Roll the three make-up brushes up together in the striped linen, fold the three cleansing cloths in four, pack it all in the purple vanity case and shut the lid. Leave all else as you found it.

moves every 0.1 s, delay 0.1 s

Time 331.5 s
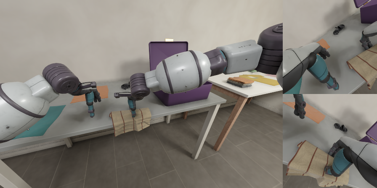C528 R492596378500600501480499598048t522526653i530594654m506595654e605503329 L439582370506600508515507401109t521507653i530378655m506377655e367571259 E484528

Rt500506499i500494499m500496500
Rt500507499i500493499m500496500
Rm500496500
hold
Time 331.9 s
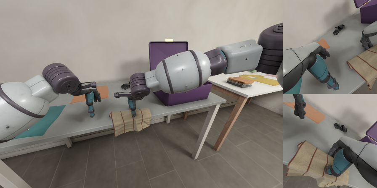C528 R492596378500600501480499598047t521525653i530592654m506593654e605503329 L439582370506600508515507401109t521507653i530378655m506377655e367571259 E484528

Rt501508499m500496500
Ri500494500
hold
Ri500493499m500496499
Rt500509499m500495499
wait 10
R500502500t501508499m500497500
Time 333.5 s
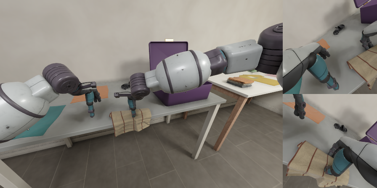C528 R492596378500600502480498598046t521525653i530591654m506592654e605503329 L439582370506600508515507401109t521507653i530378655m506377655e367571259 E484528

Rt500503499i500499500m500500499
Rt500497500i500503500m500503500
Rt500495500i500505500m500505500
R500502500t500495500i500505500
R500502500i500503500
R500503500i500501500
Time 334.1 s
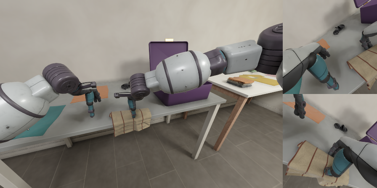C528 R492597378500600501480499598055t521521653i530596654m506596654e605503329 L439582370506600508515507401109t521507653i530378655m506377655e367571259 E484528

hold
Ri500499500
hold
Rt500498500
Rt501498501
hold
Rt501497501
hold
Rt500501500i500498500m500497500
Rt500504500m500499500
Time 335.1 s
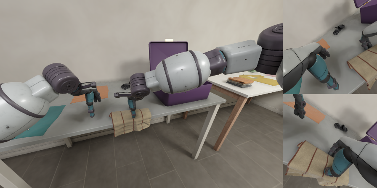C528 R492597378500600501480499598056t521520653i530596654m506596654e605503330 L439582370506600508515507401109t521507653i530378655m506377655e367571259 E484528

R500502500t501508499i500495500m500498500
Rt501512498i500494499m500497499
Rt501511498i500494499
Ri500494499m500497500
